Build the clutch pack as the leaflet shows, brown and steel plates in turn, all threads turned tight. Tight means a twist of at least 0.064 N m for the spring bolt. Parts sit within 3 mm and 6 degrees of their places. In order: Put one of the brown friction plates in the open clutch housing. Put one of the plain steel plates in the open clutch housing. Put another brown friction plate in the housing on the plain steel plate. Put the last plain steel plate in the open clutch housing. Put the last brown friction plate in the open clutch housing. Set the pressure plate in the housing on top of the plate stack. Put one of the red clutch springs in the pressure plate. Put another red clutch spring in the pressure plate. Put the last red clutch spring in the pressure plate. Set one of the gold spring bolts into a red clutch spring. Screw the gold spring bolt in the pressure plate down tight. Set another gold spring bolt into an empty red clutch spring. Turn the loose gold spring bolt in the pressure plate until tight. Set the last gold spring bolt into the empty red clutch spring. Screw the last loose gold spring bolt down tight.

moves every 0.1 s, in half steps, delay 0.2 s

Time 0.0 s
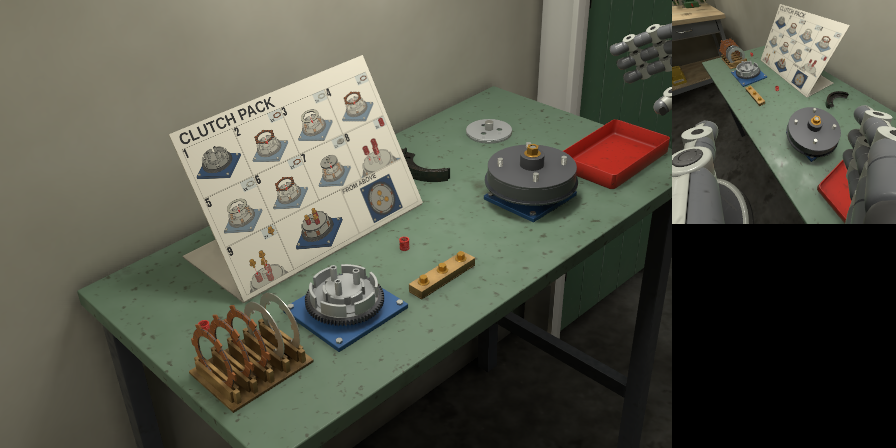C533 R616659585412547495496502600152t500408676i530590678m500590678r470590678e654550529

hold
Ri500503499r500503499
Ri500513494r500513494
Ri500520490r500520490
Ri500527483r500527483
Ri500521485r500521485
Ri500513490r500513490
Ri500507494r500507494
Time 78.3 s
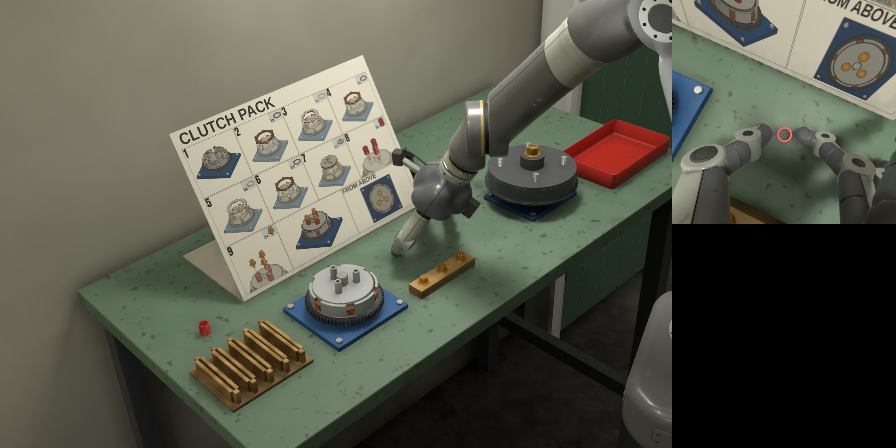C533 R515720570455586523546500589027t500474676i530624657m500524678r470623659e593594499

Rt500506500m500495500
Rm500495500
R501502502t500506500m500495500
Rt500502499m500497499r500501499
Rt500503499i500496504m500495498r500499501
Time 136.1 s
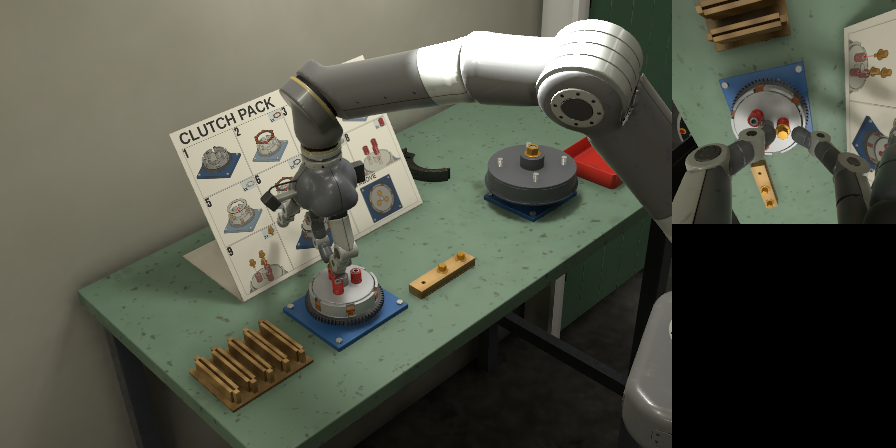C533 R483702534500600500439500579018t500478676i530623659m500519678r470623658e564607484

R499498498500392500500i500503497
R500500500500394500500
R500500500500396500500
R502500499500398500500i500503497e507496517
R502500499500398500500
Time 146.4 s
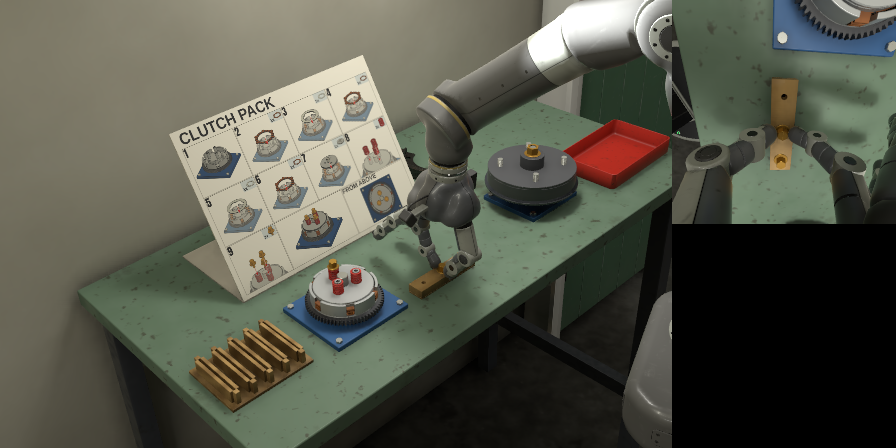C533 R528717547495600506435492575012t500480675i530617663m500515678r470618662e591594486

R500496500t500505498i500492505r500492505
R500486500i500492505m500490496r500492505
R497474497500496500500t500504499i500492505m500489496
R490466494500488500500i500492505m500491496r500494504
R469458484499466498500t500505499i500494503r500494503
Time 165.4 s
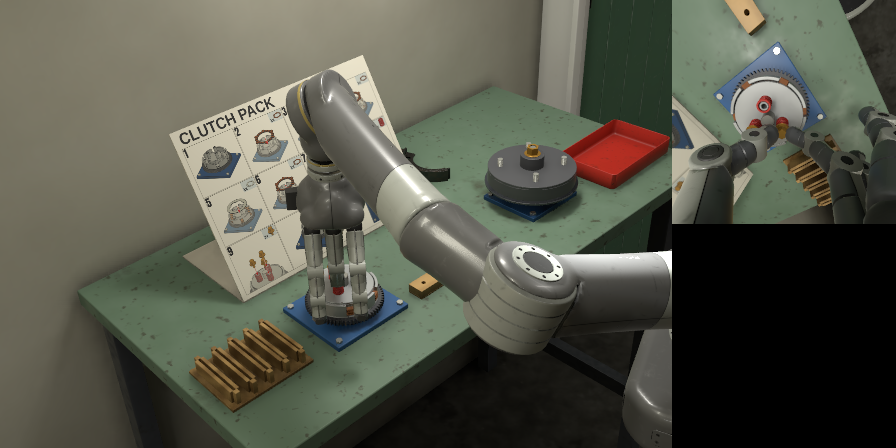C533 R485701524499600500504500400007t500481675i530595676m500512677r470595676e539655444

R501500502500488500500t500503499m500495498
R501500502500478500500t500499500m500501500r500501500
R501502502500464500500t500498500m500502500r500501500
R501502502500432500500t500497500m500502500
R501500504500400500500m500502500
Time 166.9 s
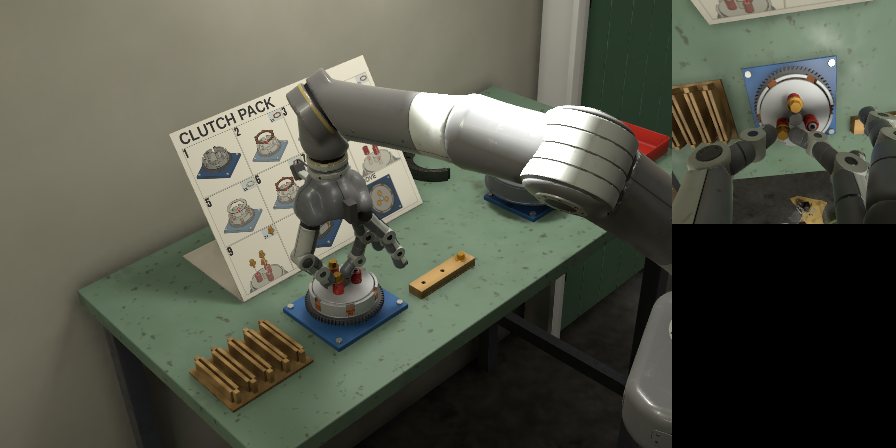C533 R485701525501600500573500568012t500480675i530595676m500515677r470596676e557618459

R500500500498388501500e526466541
R500498500498388501500
R500500500500388500500
R498500501500386500500m500501500
R498502499500386500500e518484534
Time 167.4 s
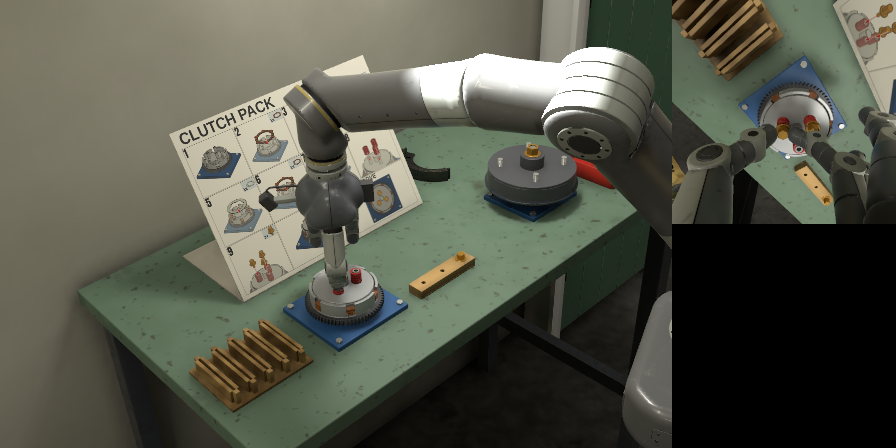C533 R485701525501600500474500597011t500480675i530595676m500514677r470596676e564609471

R498500499500388500500
R502500499500390500500
R500498500498392501500
R500500500500392500500e511492524
R500500500500392500500
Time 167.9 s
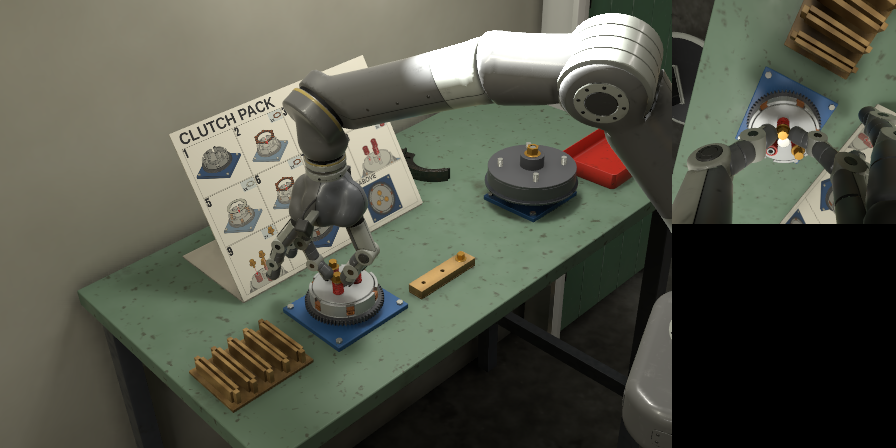C533 R485701525500600500403500524012t500480675i530595676m500516678r470596676e569604480

R499500498500394500500
R500500500500396500500
R502500499500424500500
R500500500500468500500
hold
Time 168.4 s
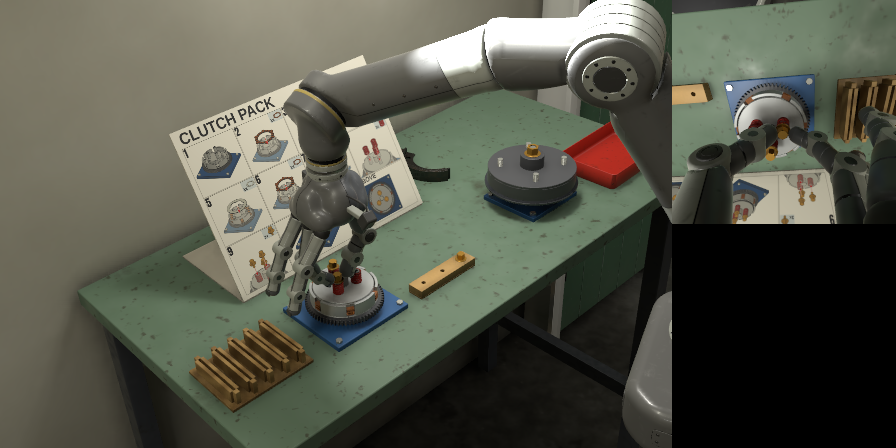C533 R485701524500600500423500436012t500480675i530595676m500516678r470596676e571602486

hold
Rt500500501i500508496r500507496
R500498500500504500500t500504500i500530481m500496500r500529481
R500500500500510500500
R500500500500520500500t500501500m500496500
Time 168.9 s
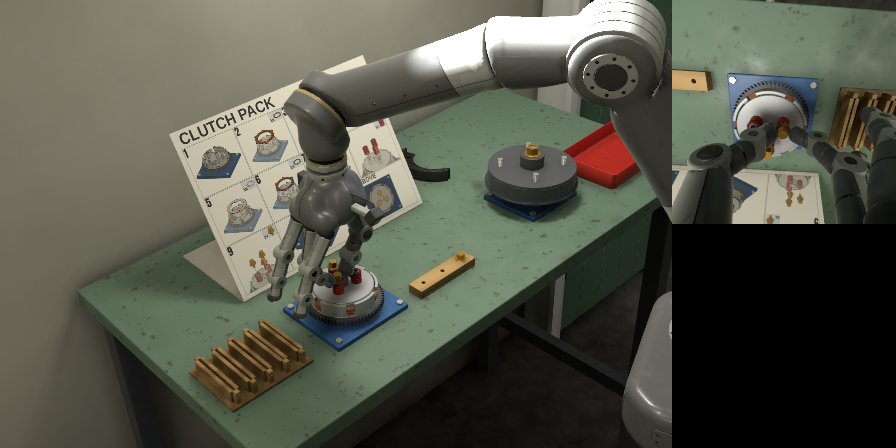C533 R485701524500600501424500435011t500480676i530606671m500515678r470606671e571603487

R500500500500536500500t500502499m500498499
R500500500500564500500t500506498i500499501m500492497r500499500e490504480
R500502500500590500500t500510496i500494505m500487494r500494505
R500502500500604500500i500491508r500491507
R500500500500606500500t500510496i500492507m500487494r500493505
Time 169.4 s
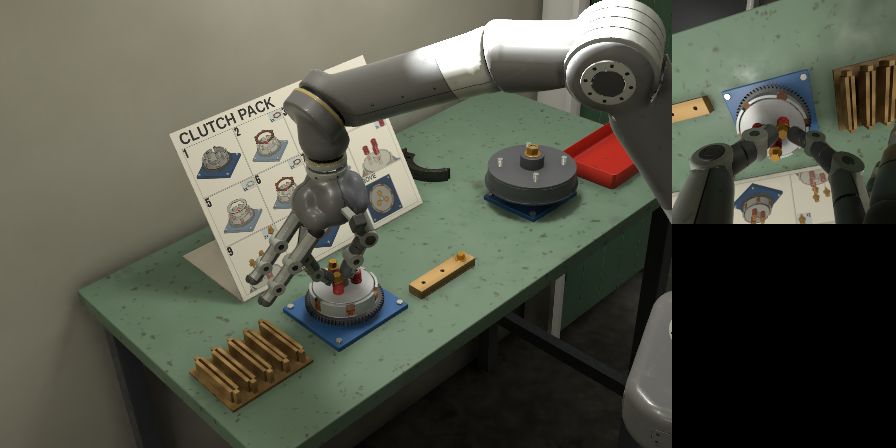C533 R485701525500600501402500478008t500482676i530622660m500513677r470618662e570603483

R500500500500608500500i500492506m500487495r500495503e486512471
R500500500500608500500i500493505r500499501
R500500500500610500500i500494504r500501499
R500500500500612500500i500495504e482516466
R500500500500612500500
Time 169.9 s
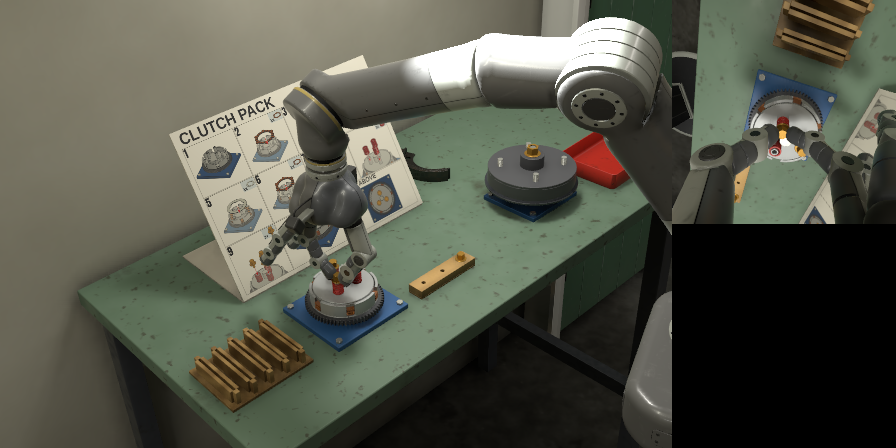C533 R485701525500600501431500573007t500482676i530610669m500512677r470606672e566606475

R500502500500612500500
R500502500500614500500i500501500e476528459
R500502500500614500500
R499502498500612500500
R500502500498612501500i500498501r500505497e471542456
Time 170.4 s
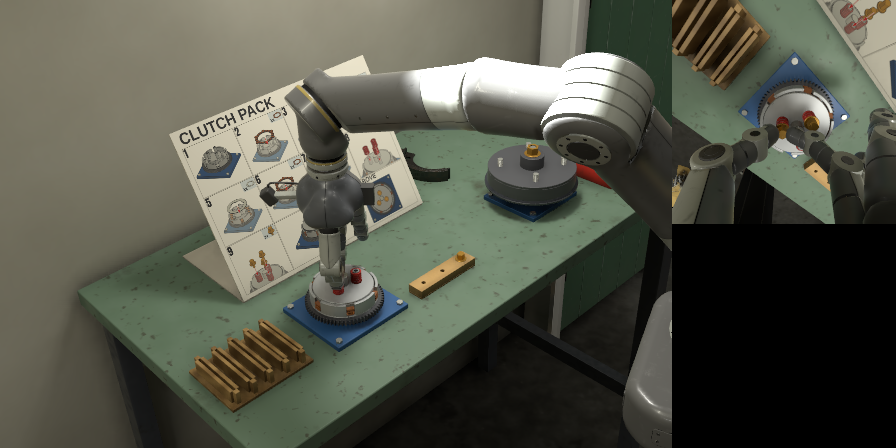C533 R485701525501600500533500594007t500482676i530606671m500512677r470603674e561613464

R500502500500614500500i500496502
R500502500500614500500
R500502500500612500500i500496502
R500502500500614500500i500496502
R498502501500614500500
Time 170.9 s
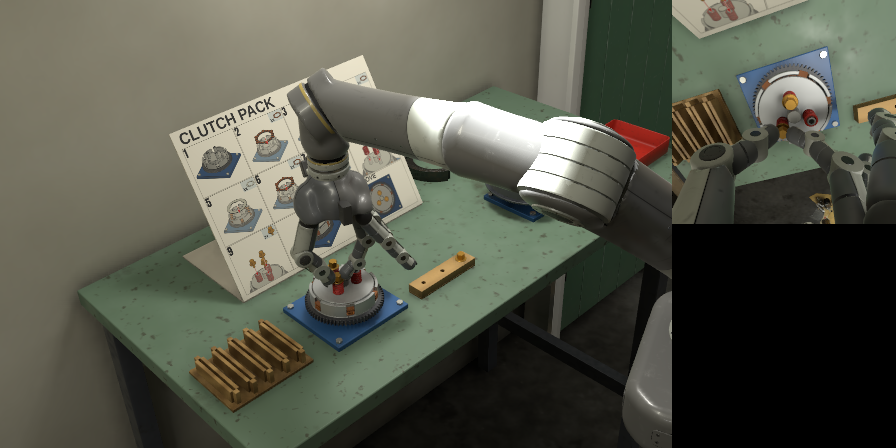C533 R485701524500600500599500516007t500482676i530603673m500512677r470607671e553625453

R498502501500612500500i500496502e463570471
R498502501500612500500
R498502501500614500500
R501502502498614501500i500498501
R501502502498612501500
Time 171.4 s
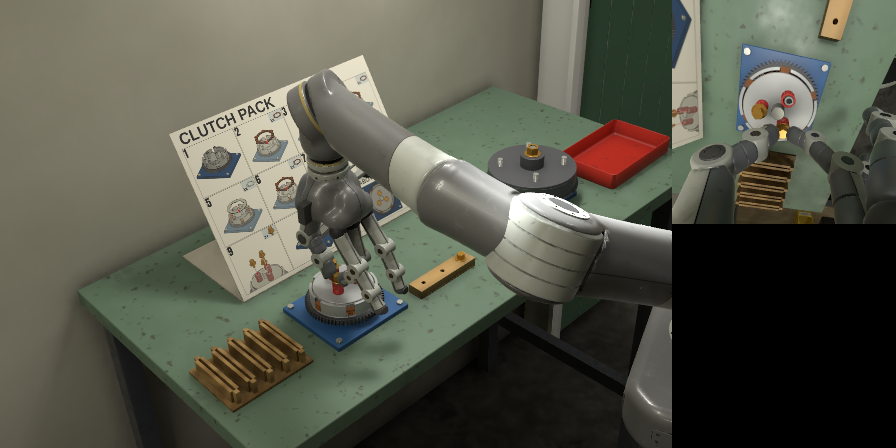C533 R485701524500600500560500420007t500482676i530598675m500513677r470607671e543644445

R499502502500582500500
R501502502500536500500
R501502502500508500500
hold
Rt500509497i500499500
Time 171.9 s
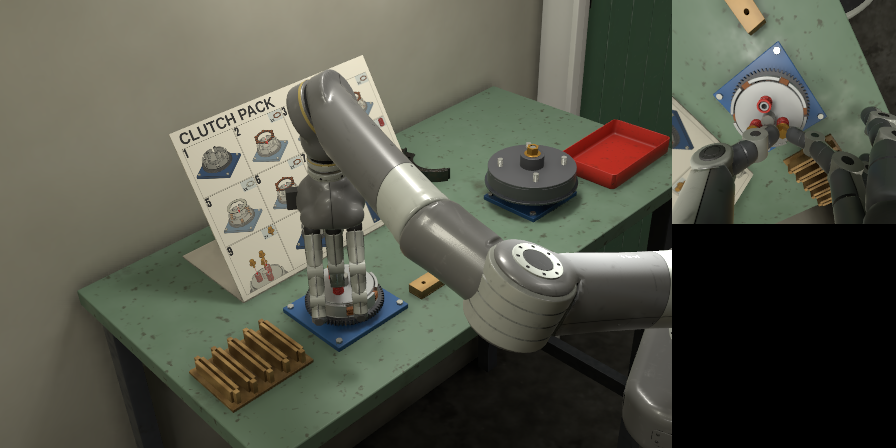C533 R485701524499600500504500400007t500482676i530597676m500512677r470607671e539655444

R501502502500496500500t500504499m500494498
R501502502500494500500t500499500i500501500m500500501
R500502500500484500500t500498500i500501500m500502500
R500502500500472500500t500497500m500503500
R502502501500444500500t500497500
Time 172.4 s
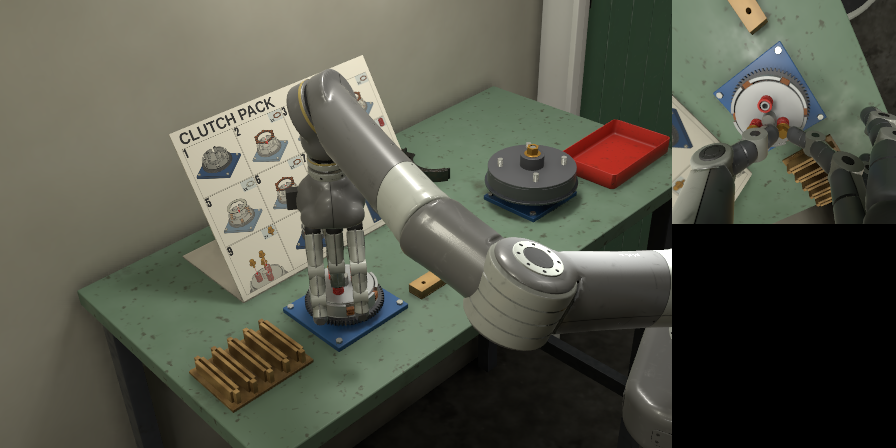C533 R485701524499600500510500400010t500481676i530597676m500514678r470607671e539653444

R502500501502410499500t500497500m500502500
R501500502500392500500t500496500
R498500501500386500500
R501498502500386500500t500499500i500502499m500501500r500501499
R500498500500386500500t500501500
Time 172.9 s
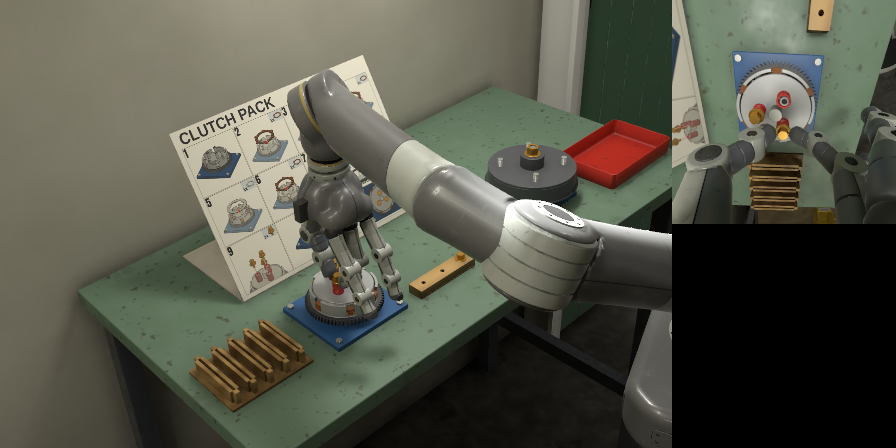C533 R485702524500600499586500449016t500478675i530597676m500517678r470607671e546638447

R501500502501388502500i500505497m500502500r500503498e532442526
R501500502501388502500i500514491r500511492
R500498500500388500500i500515491r500510493
R500498500500388500500i500516490m500501500r500513490
R501500502500386500500i500512491
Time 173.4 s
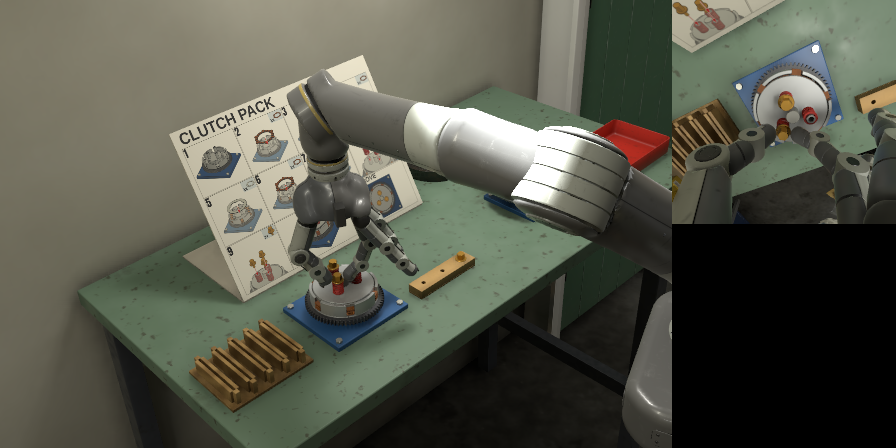C533 R485702525500600499590500543017t500479675i530610668m500519678r470612668e555622456

R501498502501386502500i500509493r500509493e528460540
R498498501501388502500i500506495r500505495
R499500498500388500500
R500500500500388500500i500501499r500504496
R497500503500388500500m500503501r500503497
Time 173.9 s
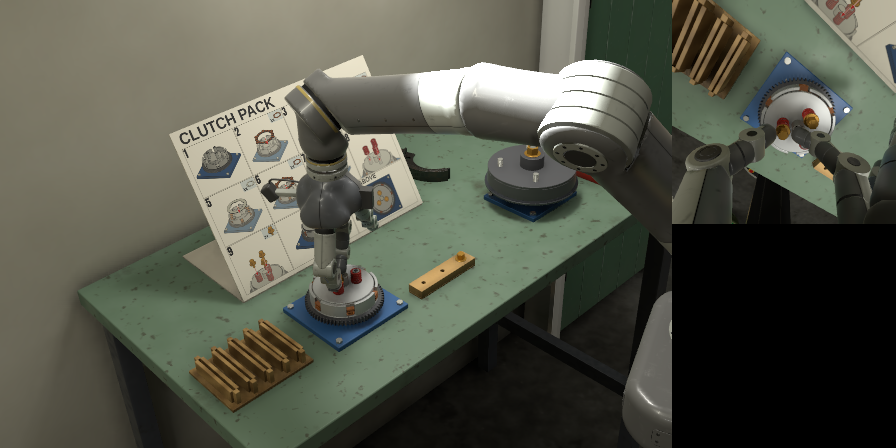C533 R485701525501600500504500600015t500479675i530624658m500517677r470620661e562610468

R498502501500388500500i500501499r500503497e515484533
R500502500500390500500m500505502
R500500500500392500500m500502501r500503497
R500498500500394500500m500501500r500503497
R499500498500394500500m500499500r500503497
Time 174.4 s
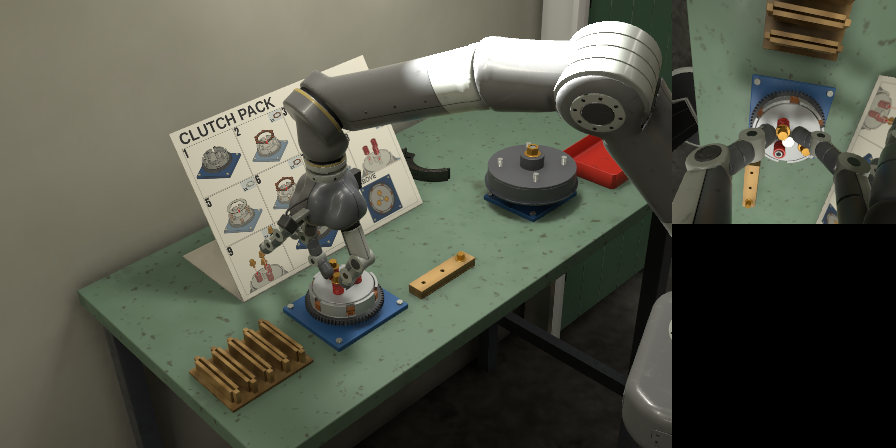C533 R485701525500600501410500543018t500479675i530623659m500520678r470617664e567605478

R501500498499392498500r500504496
R500500500499394498500i500502498e508494521
R500500500500396500500r500506495
R502500499500406500500
R502500499500446500500i500503497
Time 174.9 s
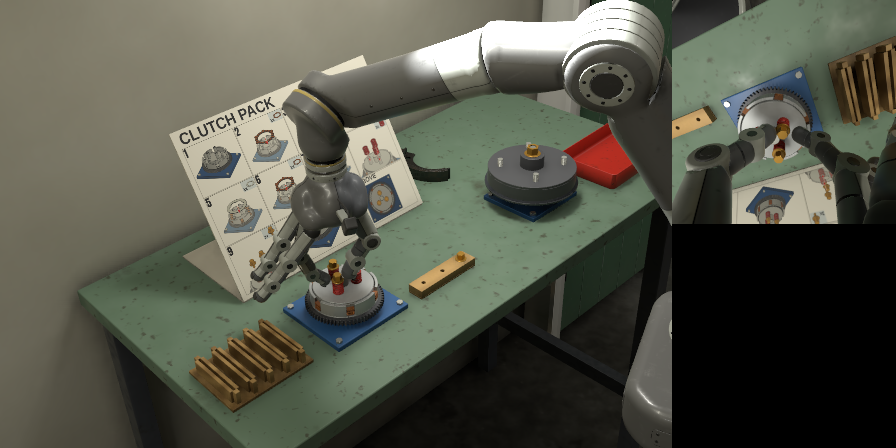C533 R485701524500600501411500454018t500479675i530623659m500520678r470616665e571603485

R498500501500484500500r500505496
Rr500505496
Rr500505496
Rt500504501i500502498m500494500r500504496
R502498499500504500500
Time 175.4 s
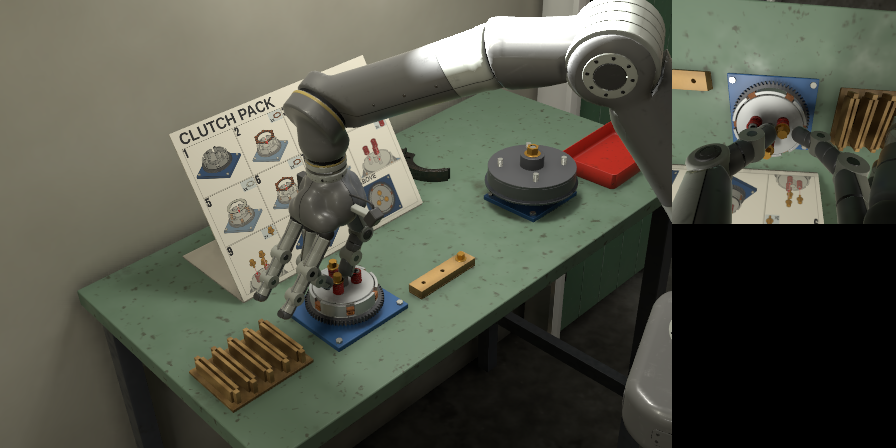C533 R485702524500600501425500434017t500479675i530623659m500519678r470622660e571602487

R500500500500510500500t500504500m500494499
R500500500498522501500t500501499m500498499
R500500500500538500500t500510496i500501499m500485494r500497502
R500500500500568500500t500519491i500498502m500473486r500493506e492506479
R500500500500592500500t500525488i500494505m500465480r500492506
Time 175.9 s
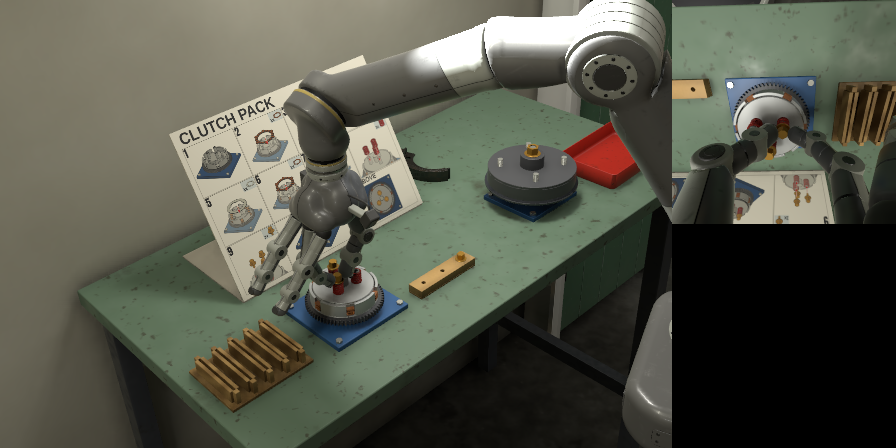C533 R485701525500600500415500448008t500482676i530621660m500513678r470623658e571603486

R500500500500604500500i500492506m500467481r500492506
R500500500500608500500i500492506m500470483r500492506
R500500500500608500500i500494505r500492505e486512471
R500500500500608500500i500493505r500492505
R500500500499610498500i500496503r500492505
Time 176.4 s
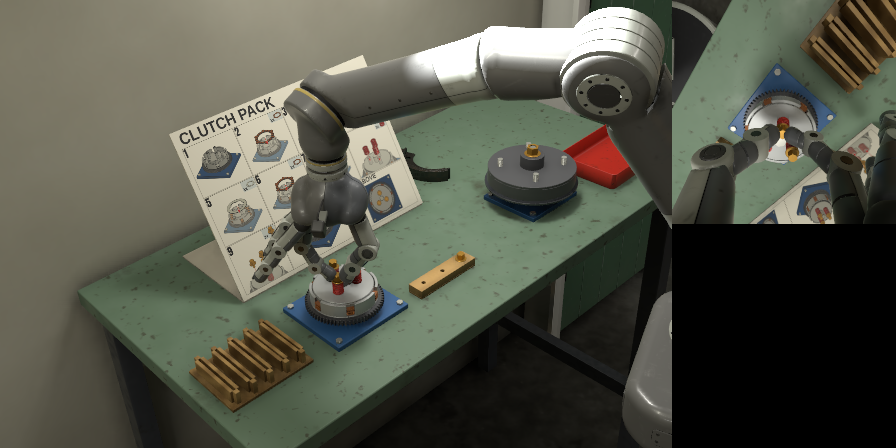C533 R485701525500600500409500541004t500483675i530612668m500510676r470611667e568605479

R500500500499612498500r500492504
R500500500500614500500m500470484r500492504e479520460
R500502500500614500500r500493504
R500502500500612500500
R500502500500612500500r500495503
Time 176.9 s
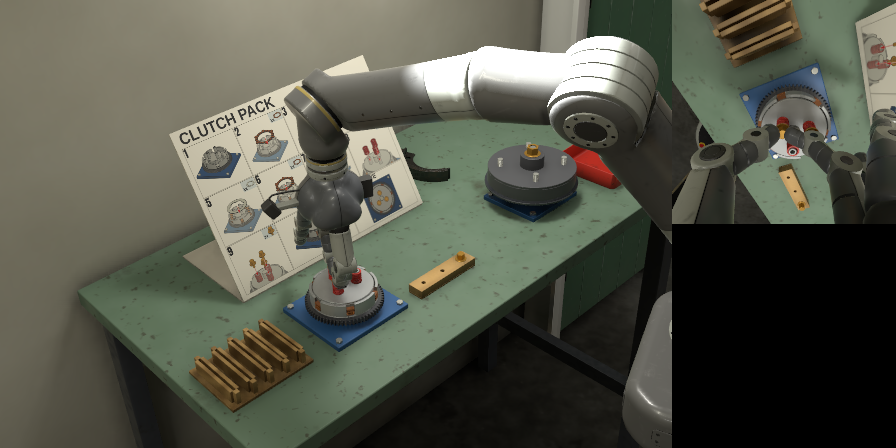C533 R485701525500600500493500600004t500483675i530608670m500511676r470599674e563610469

R499502498500614500500e473538454
R499502498500614500500
R500502500500614500500
R500502500498614501500
R498502501500614500500e464558458
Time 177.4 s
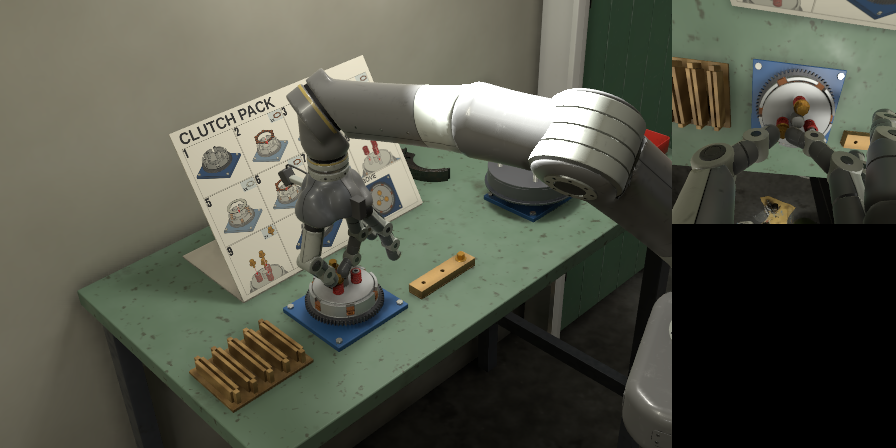C533 R485701525500600500585500553005t500483675i530608670m500511677r470595676e556620457

R498502501500614500500
R498502501500614500500
R498502501500612500500
R498502501500612500500
R498502501500612500500
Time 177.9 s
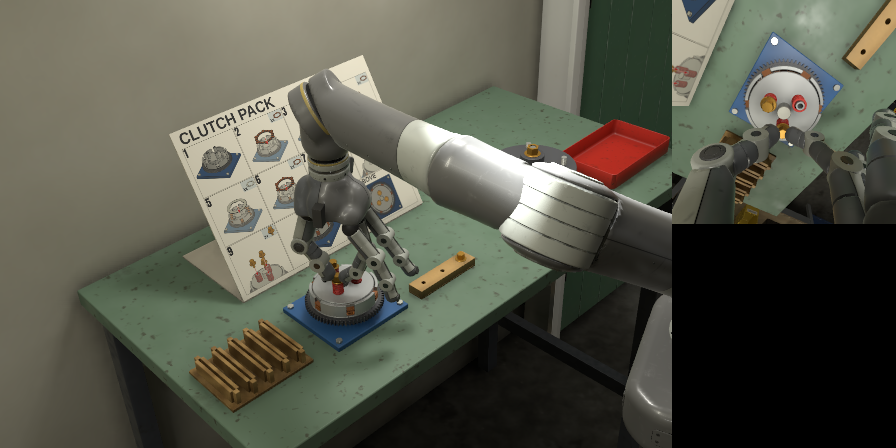C533 R485701524500600500586500449005t500483675i530608670m500511677r470594676e547636447

R499502502498580501500
R501502502500534500500
R501502502
hold
Rt500522489m500472485
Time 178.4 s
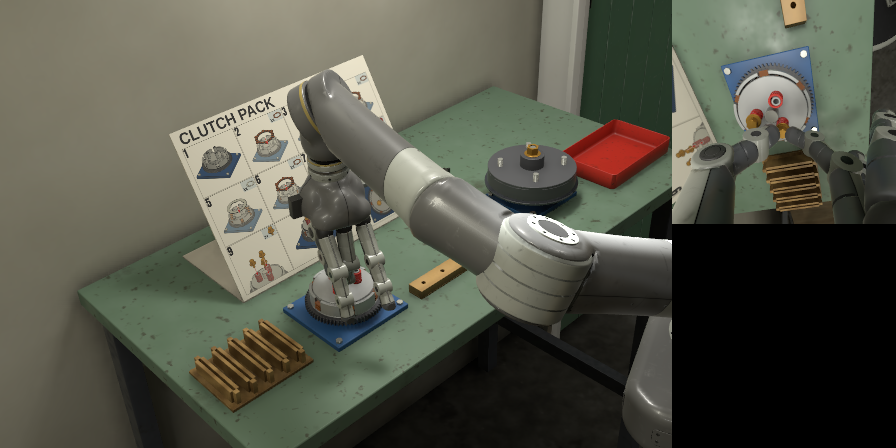C533 R485701524500600500544500410005t500483675i530608670m500511677r470594676e542646444

Rt500510496m500486495
R501500502t500499500m500500501
Rt500498500m500501500
Rt500497500m500502500
Rt500497500m500503499
Rt500496500i500506496m500506500r500511494
Ri500511491m500506500r500517491
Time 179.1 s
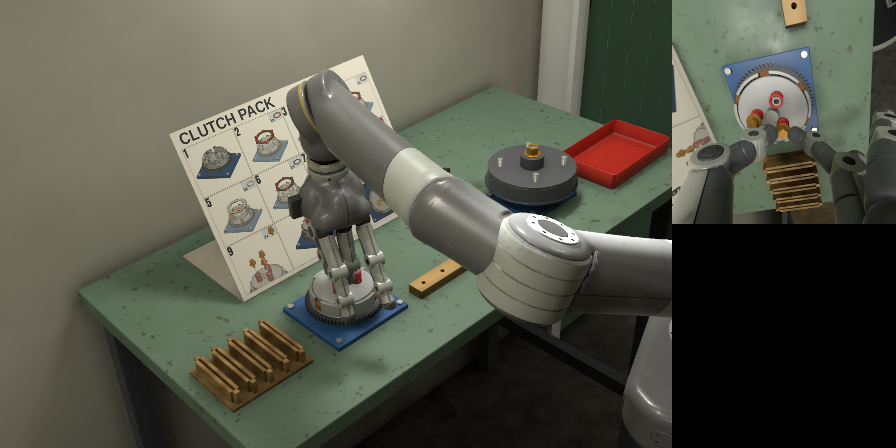C533 R485701524500600500544500410012t500480676i530608670m500515678r470594676e542646445

Rt500496500r500517490
Rt500496501i500506495r500516489
Rt500495501i500506495r500514490
Ri500513489r500510492
Rt500495501r500506495
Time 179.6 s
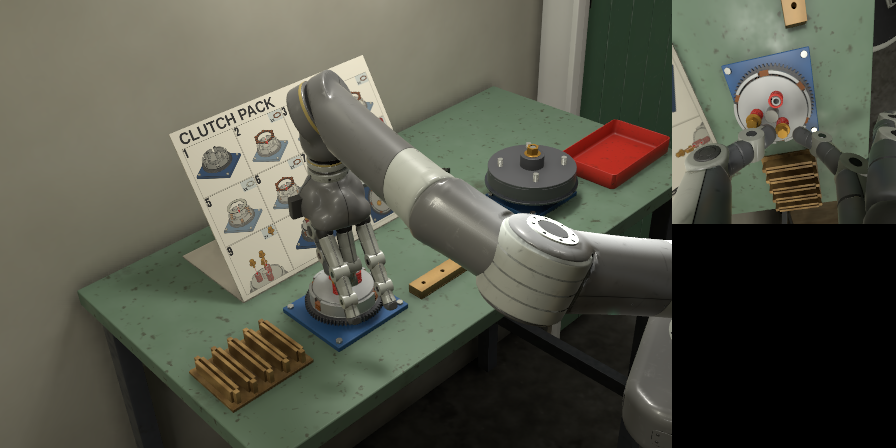C533 R485701524500600500544500410019t500478675i530614666m500521678r470621660e542646444

Rt500495501
Rt500495501i500505496
Rt500497501m500499500
R501502504500496500500t500501500m500497499r500499500
R501502504500490500500t500506498i500498502m500489496r500495504
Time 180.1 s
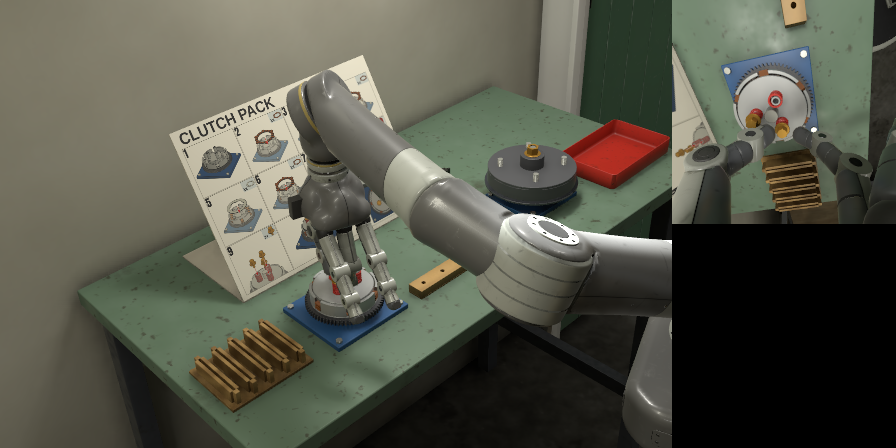C533 R485701524500600500544500410020t500477675i530624658m500521678r470624657e542646444

R501502502498464501500t500511496i500493506m500481493r500493506
R500502500498432501500t500511496i500493506m500483493r500492506
R501498502500416500500t500496502i500496503m500506503r500499501
R501498502500412500500t500495503i500506495m500508504r500507494e523452514
R501500502500410500500t500495503m500509504
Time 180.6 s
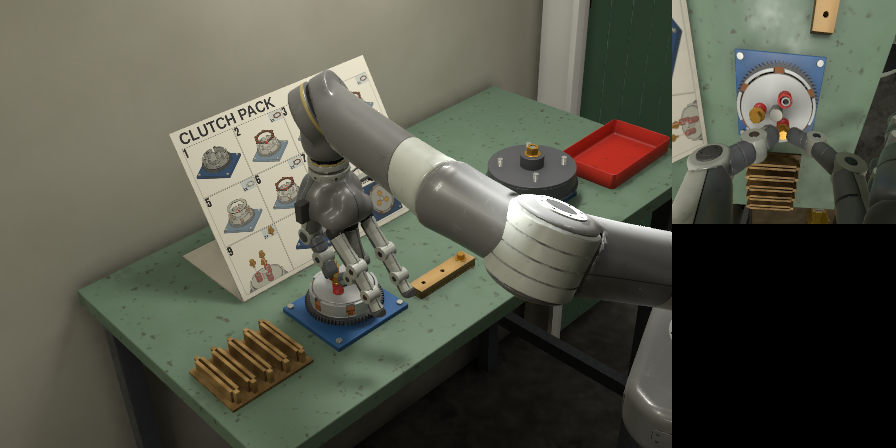C533 R485702524500600499579500439008t500482674i530618663m500514675r470616663e546638447

R501500502500412500500m500504501
R500498500501440502500t500499500m500500499
R500498500501476502500t500501499
Rm500499500
hold
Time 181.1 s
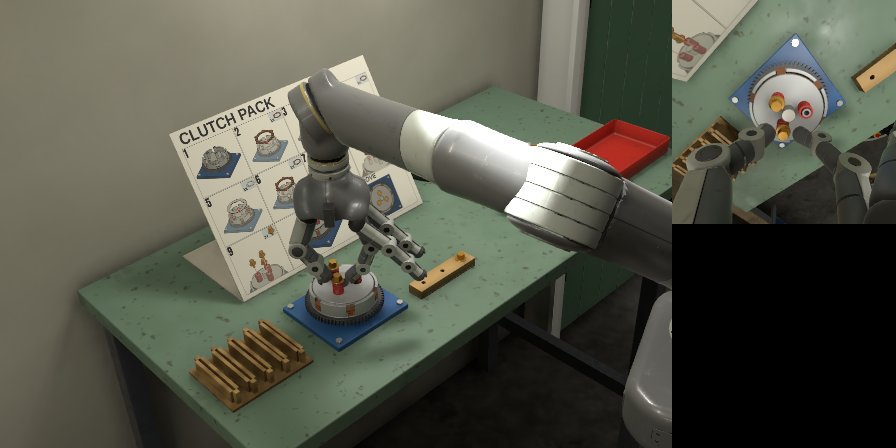C533 R485702525500600499600500497019t500478676i530624658m500520678r470624657e551628451

Rt500502500m500499500
Rt500505500m500495500
Rm500495500
Rt500505500m500495500
Rt500499500m500498500
Rt500507497i500499500m500489495r500498502
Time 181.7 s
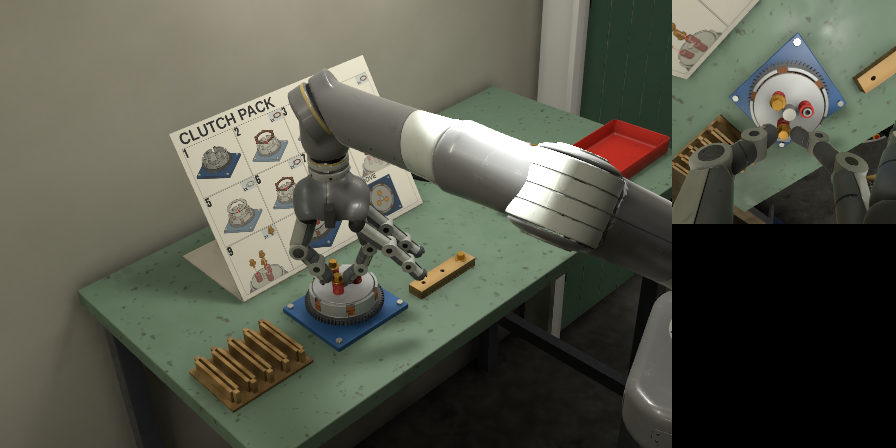C533 R485702525500600499600500497011t500482676i530624658m500516679r470624657e551628451

Rt500516493i500497503m500476489r500495504
Rt500524488i500493505m500466481r500493506
Ri500493506m500466481r500492506
R500500500500516500500t500524489i500492506m500470484r500492506
R500500500500540500500i500492505r500492506
R500500500500570500500i500492505r500492505
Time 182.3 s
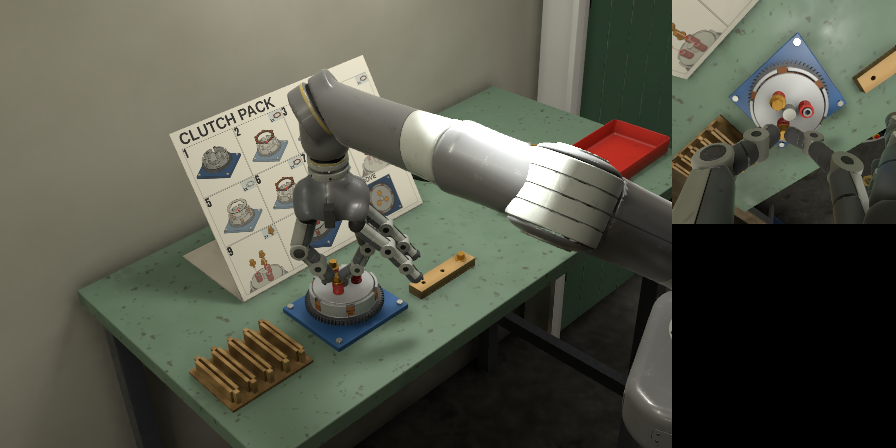C533 R485702525500600499600500495003t500484675i530615665m500510676r470616663e550629451

R502500499500596500500i500492505r500492505
R501500498502610499500t500523488i500492505r500492505
R499500498502612499500i500493504r500492505
R499500498501578502500r500492504
R497502497499532502500i500497501m500469483r500493504
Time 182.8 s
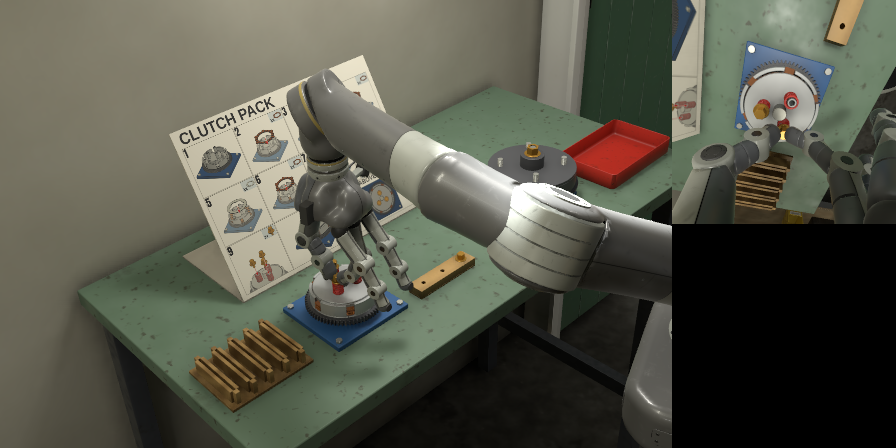C533 R485702525500600500565500424004t500484675i530603673m500511676r470604671e543644445

R495502495t500522489i500497501m500469482r500494503
hold
R495502495500498500500t500519491i500497501m500471484
Rt500509496i500499500m500486494r500501500
R495500495t500499500i500502499m500500501r500502499
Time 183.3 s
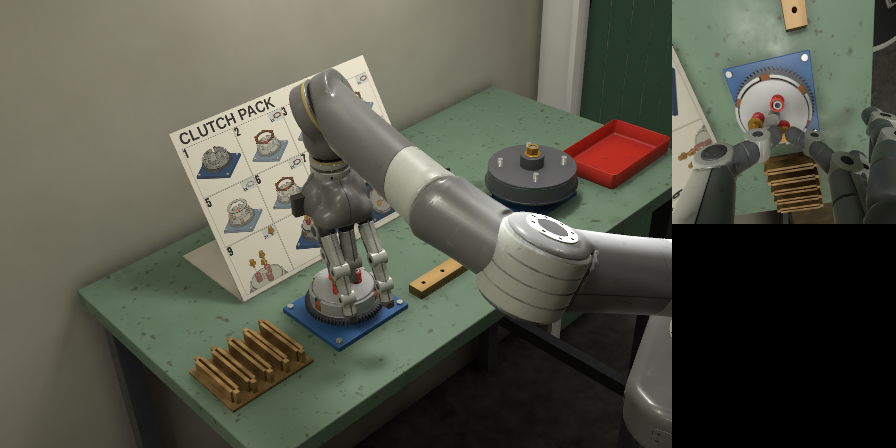C533 R486701525500600500544500410003t500486674i530597675m500512677r470595676e542646445

Rt500498500m500501500
Rt500498500m500502500
Rt500497500m500502499
Rt500496500i500510495m500505499r500511494
Rt500494500i500518489m500506499r500517490
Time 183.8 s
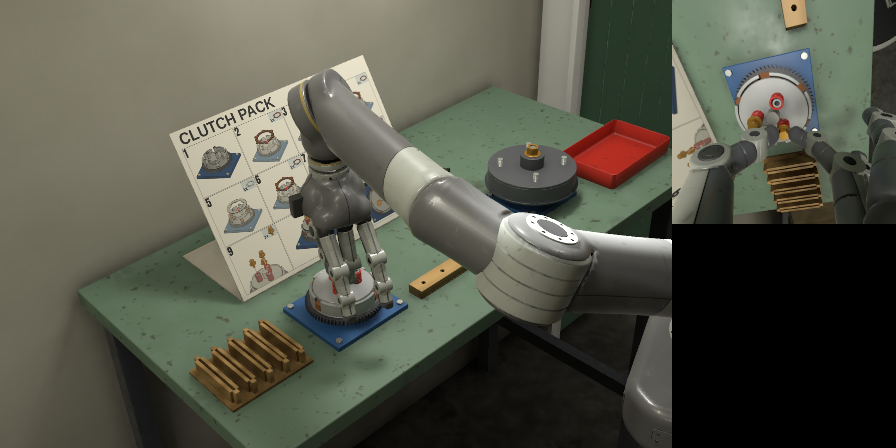C533 R485701524500600500544500410012t500481675i530598675m500516678r470597676e542646445

Rt500494501i500518489m500504501r500519488
R500500500t500494501i500515489m500502501r500515489
Rt500494502i500509492r500511491
Ri500506495r500507494
Rt500494502r500504497
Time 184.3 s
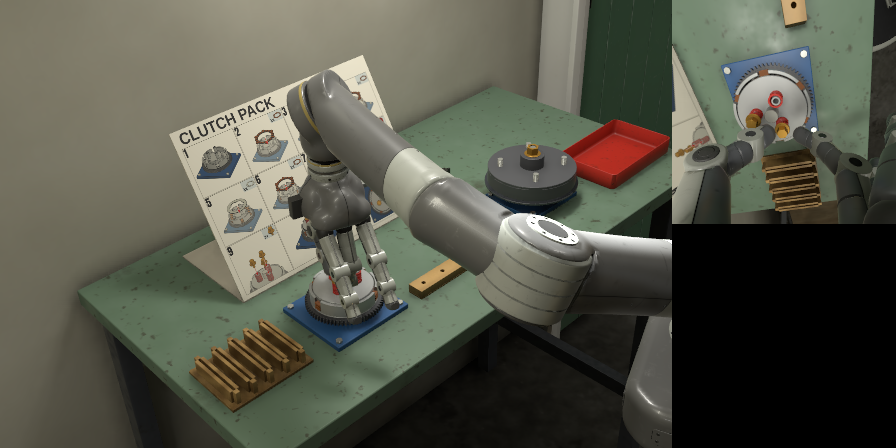C533 R485701524500600500545500411021t500477675i530621660m500521678r470621660e542646444

Ri500502498r500503498
Rr500501499
Rt500494501i500501499
R504488507i500505496
R509470510t500493501i500505496
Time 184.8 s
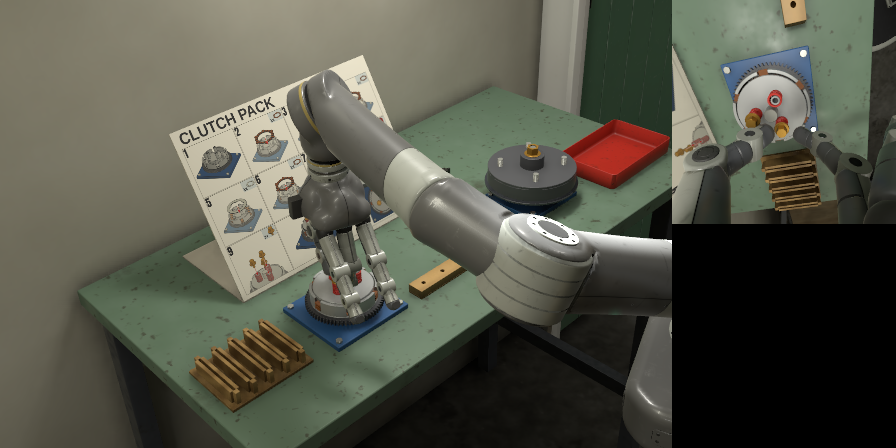C533 R485701524500600500545500411022t500476675i530621660m500521678r470624657e542646444

R536470523499496498500i500502498
R567486540498492499500t500497501
R582504548496488499500t500504500
R587514551497488497500t500505500i500502498
R587520553497488497500t500505499
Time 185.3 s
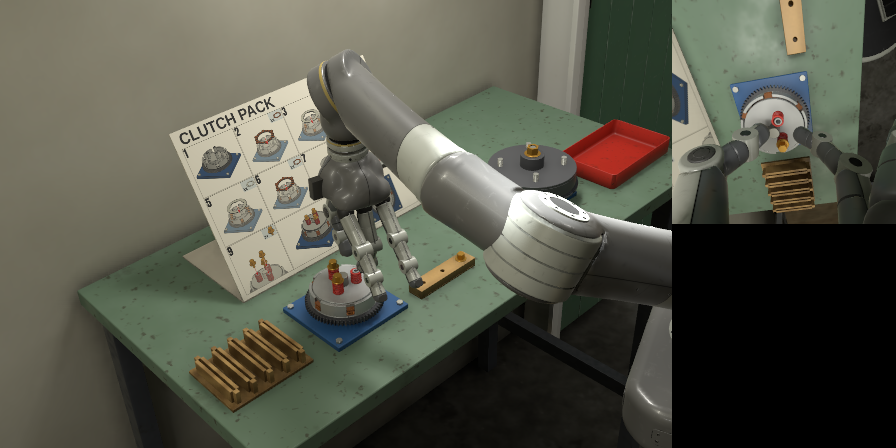C533 R500698533500600498551498414026t500472676i530623659m500521678r470624657e546638447

R587522553497488497500
R587524551497488497500
R586526549499488496500t500501500
R584528549499488496500
R579528546497488497500
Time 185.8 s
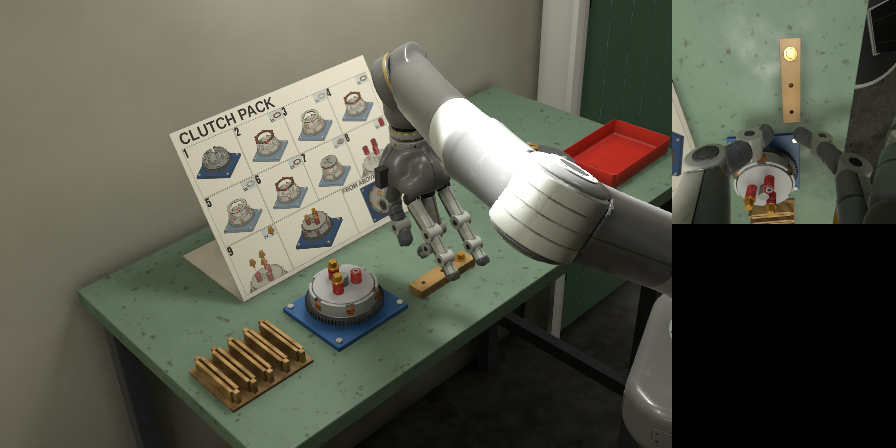C533 R521704545503600495560495420022t500476676i530623659m500521678r470624657e547631454

R564524536497492497500
R544518525499496498500
R523510514501496498500
hold
hold
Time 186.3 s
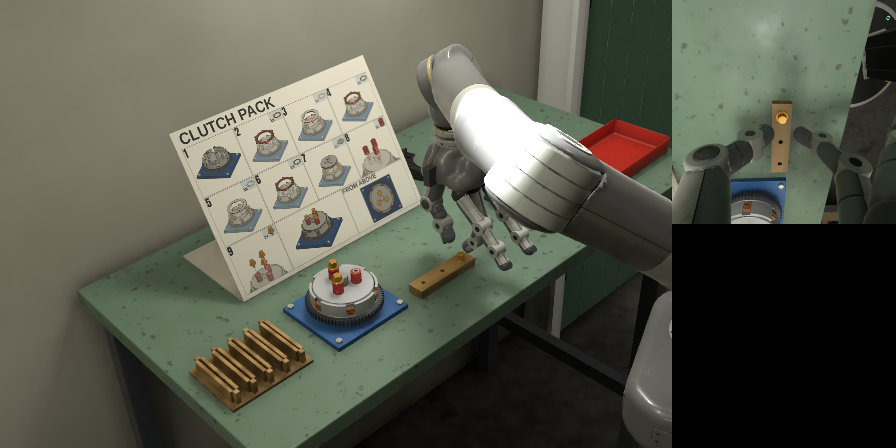C533 R536709554505600494565492425022t500476676i530623659m500521678r470624657e547627462

hold
R500516500
R500532500
R500534500
R500528500
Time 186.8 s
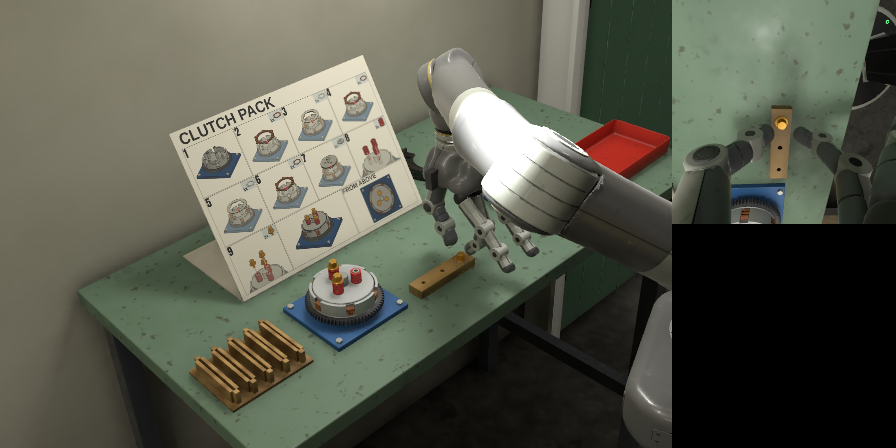C533 R536713554505600494566492425022t500476676i530623659m500521678r470624657e545630462

R500516500
R500506500
hold
hold
Ri500502498m500496500
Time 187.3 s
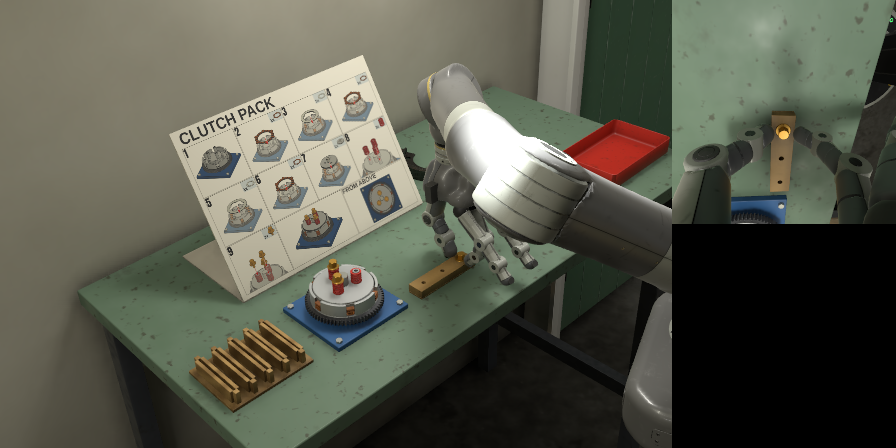C533 R536717554505600494565492425022t500476676i530623659m500521678r470624657e544632462

Rm500495500
Rm500495500
R500500500m500499500
Rt500504499i500501499m500495498r500498502
Rt500505498i500499501m500493497r500495504
Ri500497503r500494505
Rt500504499i500496503m500494498r500493506
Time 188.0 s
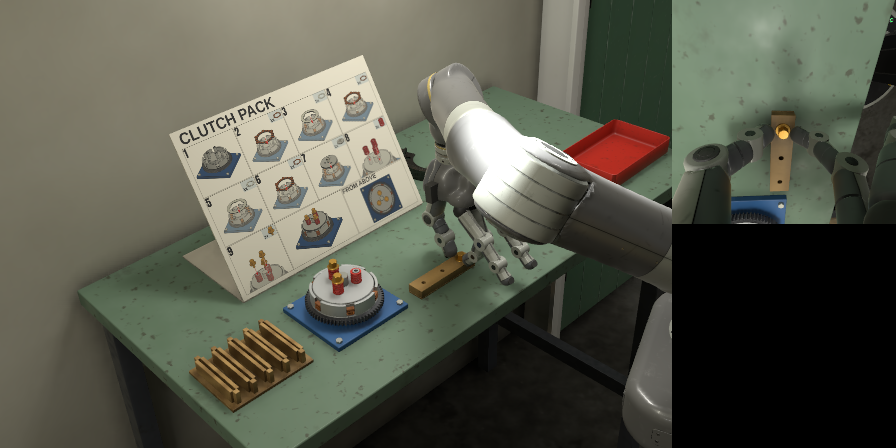C533 R536717554505600494565492425015t500477675i530621660m500516677r470622659e544631462

Rt500504499i500496503r500494505
Rt500504499i500495504m500493497r500492506
Rt500505499i500492505m500491497r500492505
Ri500492505r500492505
R500500500i500493504m500490497r500492505
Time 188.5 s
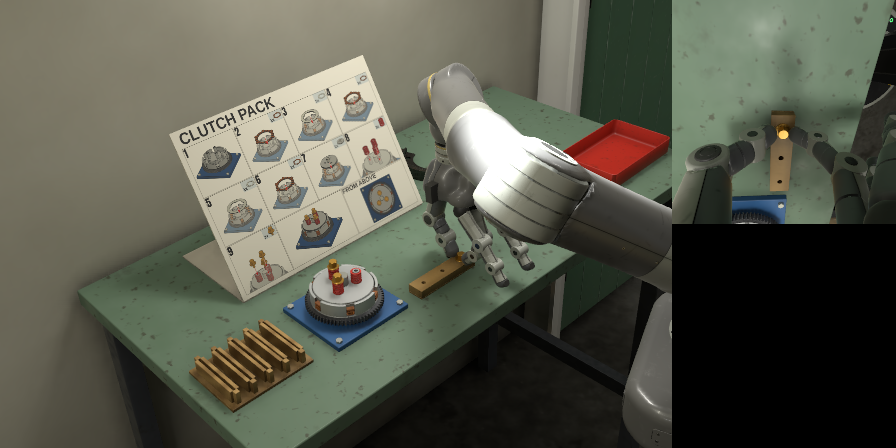C533 R536717554505600494565492425012t500480675i530613666m500516677r470611667e544631462

Ri500492505m500490496r500492505
Rt500503499i500492505r500492505
Ri500492504r500492504
hold
R499500502i500496502r500496502
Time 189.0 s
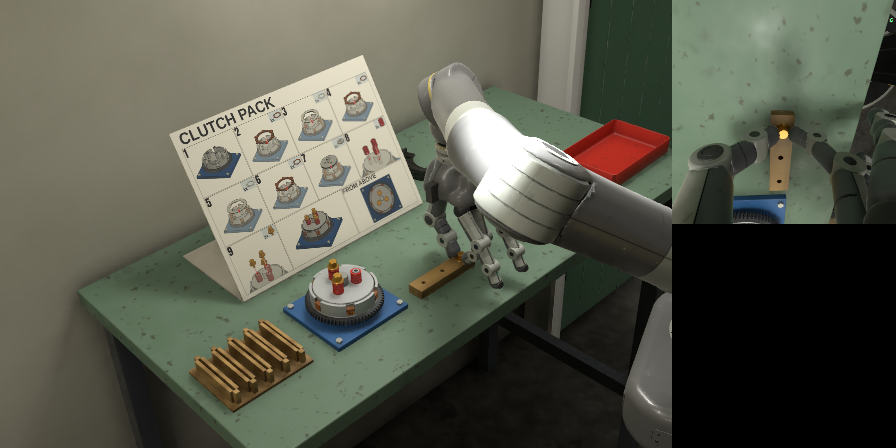C533 R536717554505600494565492425009t500483674i530601674m500515678r470599674e544631461

R499498502i500496502r500497501
R499490502
R498482501501498502500t500503500m500489496
R496472499499480502500t500504499
R495468495497458503500m500492497
